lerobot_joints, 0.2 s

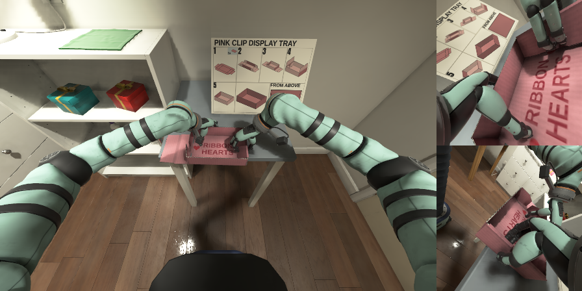R joints 67 48 -46 97 112 -86 -7, 518 -93 827, -1 -8 -100, 6 99 -8, 26, tips 13 22 104, 18 59 105, 3 62 105. L joints 70 40 -54 94 71 -69 44, 593 37 813, 4 -4 -100, -77 64 -6, 81, tips 13 12 101, 17 -80 106, 3 -90 105. Torso joints 161. Base. Head 0 39. Camera 198 0 1266, 61 0 -79, 0 -100 0
{"right_j1.pos": 66.9, "right_j2.pos": 47.9, "right_j3.pos": -46.4, "right_j4.pos": 97.1, "right_j5.pos": 112.2, "right_j6.pos": -85.9, "right_j7.pos": -7.4, "right_grip.pos": 33, "right_thumb_x.pos": 12.8, "right_thumb_y.pos": 21.6, "right_thumb_z.pos": 103.8, "right_index_x.pos": 18.0, "right_index_y.pos": 59.2, "right_index_z.pos": 104.8, "right_middle_x.pos": 3.5, "right_middle_y.pos": 61.6, "right_middle_z.pos": 104.7, "left_j1.pos": 70.2, "left_j2.pos": 40.4, "left_j3.pos": -53.8, "left_j4.pos": 93.9, "left_j5.pos": 71.2, "left_j6.pos": -69.2, "left_j7.pos": 44.2, "left_grip.pos": 100, "left_thumb_x.pos": 12.8, "left_thumb_y.pos": 11.5, "left_thumb_z.pos": 101.4, "left_index_x.pos": 17.4, "left_index_y.pos": -79.6, "left_index_z.pos": 106.0, "left_middle_x.pos": 3.5, "left_middle_y.pos": -89.5, "left_middle_z.pos": 105.5, "t1.pos": 161.4, "forward.pos": 0.0, "left.pos": 0.0, "turn_left.pos": 0.0, "pan.pos": 0.1, "tilt.pos": 39.0}

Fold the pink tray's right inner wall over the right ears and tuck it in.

{"right_j1.pos": 71.3, "right_j2.pos": 47.0, "right_j3.pos": -50.9, "right_j4.pos": 96.1, "right_j5.pos": 111.7, "right_j6.pos": -90.5, "right_j7.pos": -2.3, "right_grip.pos": 26, "right_thumb_x.pos": 12.8, "right_thumb_y.pos": 23.7, "right_thumb_z.pos": 103.7, "right_index_x.pos": 18.0, "right_index_y.pos": 56.3, "right_index_z.pos": 104.8, "right_middle_x.pos": 3.5, "right_middle_y.pos": 58.6, "right_middle_z.pos": 104.7, "left_j1.pos": 68.7, "left_j2.pos": 40.4, "left_j3.pos": -53.7, "left_j4.pos": 94.4, "left_j5.pos": 68.6, "left_j6.pos": -67.0, "left_j7.pos": 43.4, "left_grip.pos": 85, "left_thumb_x.pos": 12.1, "left_thumb_y.pos": 5.3, "left_thumb_z.pos": 102.6, "left_index_x.pos": 18.1, "left_index_y.pos": -78.2, "left_index_z.pos": 106.3, "left_middle_x.pos": 3.5, "left_middle_y.pos": -89.8, "left_middle_z.pos": 105.4, "t1.pos": 160.8, "forward.pos": -0.1, "left.pos": 0.0, "turn_left.pos": 0.0, "pan.pos": 0.0, "tilt.pos": 39.0}
